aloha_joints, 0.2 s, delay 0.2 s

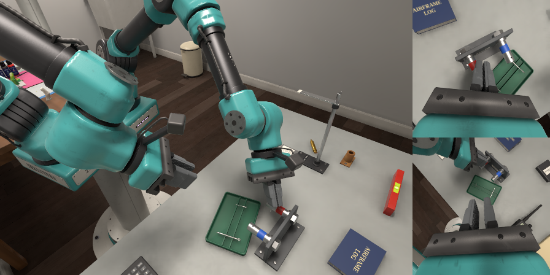R joints -2 21 113 40 15 101, 594 -215 216, 55 45 -70, 63 -78 0, 14. L joints -23 59 80 11 14 -43, 749 -103 81, 39 -51 -76, -79 -61 1, 2. Camera 788 -456 563, -38 66 -65, 89 45 -7
[-0.409, 1.032, 1.404, 0.194, 0.244, -0.750, 0.02, -0.035, 0.366, 1.974, 0.697, 0.259, 1.758, 0.15]

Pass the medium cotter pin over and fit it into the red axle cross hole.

[-0.408, 1.034, 1.403, 0.195, 0.242, -0.752, 0.16, -0.035, 0.366, 1.974, 0.698, 0.259, 1.758, 0.15]
